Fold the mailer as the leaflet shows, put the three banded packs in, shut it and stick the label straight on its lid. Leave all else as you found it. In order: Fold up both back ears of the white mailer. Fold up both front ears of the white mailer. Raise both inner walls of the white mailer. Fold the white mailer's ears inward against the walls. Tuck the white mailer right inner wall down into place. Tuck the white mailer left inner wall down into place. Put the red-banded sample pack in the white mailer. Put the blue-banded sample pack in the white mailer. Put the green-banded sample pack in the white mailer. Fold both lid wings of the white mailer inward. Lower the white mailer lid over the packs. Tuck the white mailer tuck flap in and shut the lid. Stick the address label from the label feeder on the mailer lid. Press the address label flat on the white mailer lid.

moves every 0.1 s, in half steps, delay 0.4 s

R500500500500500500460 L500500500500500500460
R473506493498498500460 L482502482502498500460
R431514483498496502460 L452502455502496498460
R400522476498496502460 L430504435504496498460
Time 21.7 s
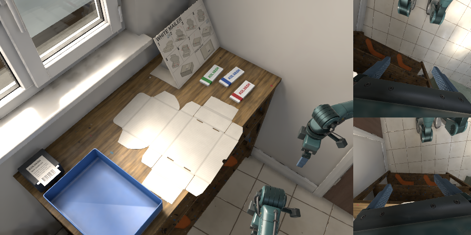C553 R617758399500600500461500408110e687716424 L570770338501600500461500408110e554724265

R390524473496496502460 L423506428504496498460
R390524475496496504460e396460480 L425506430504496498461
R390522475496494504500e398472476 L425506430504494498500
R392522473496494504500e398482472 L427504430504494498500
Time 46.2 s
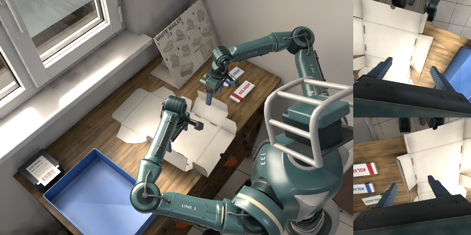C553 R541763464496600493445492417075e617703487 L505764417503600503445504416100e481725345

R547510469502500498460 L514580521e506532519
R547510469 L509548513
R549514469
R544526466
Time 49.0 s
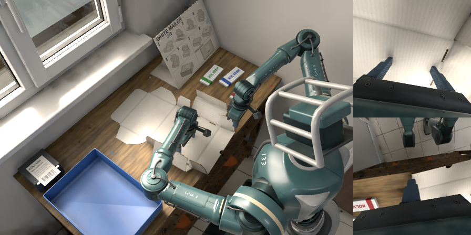C553 R564784446501600494445495416000e624709491 L513800430500600501446500416099e486741360

R453508527496500496500
R455516528496500496500
R457524528
R463530526
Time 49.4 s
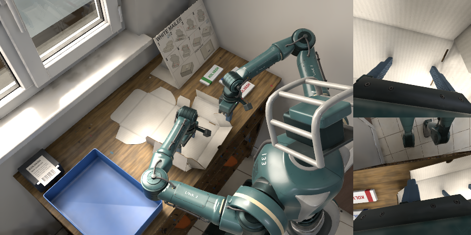C553 R556780450506599490445495417000e618707489 L513800430500600501446500416099e486741360

R478528516
R493516507500500500500
R497484510505500509500e516482498
R486456519512500519500
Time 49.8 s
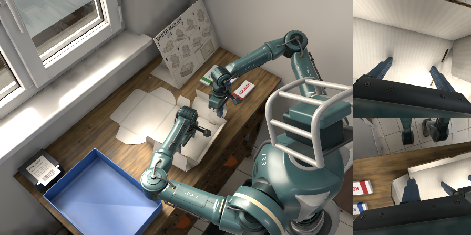C553 R547780456508599489445495417000e612709488 L513800430500600501446500416099e486741360

R454454538514500521500
R426474553511500515500
R409492565507500509500
R405498569505500509500e439510484
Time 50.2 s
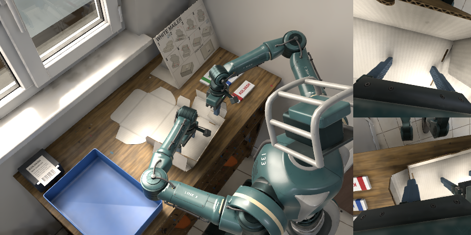C553 R544779458503600492445495417000e611708488 L513800430500600501446500416099e486741360

R403500569505500509500
R403502569505500509500
R403506567505500507500
R405514565505500507500
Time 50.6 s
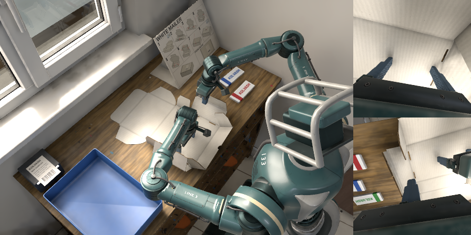C553 R529774469493600499446495416000e608707487 L513800430500600501446500416099e486741360

R420536552
R442560540
R474574518498500496500
R500570500495500493500
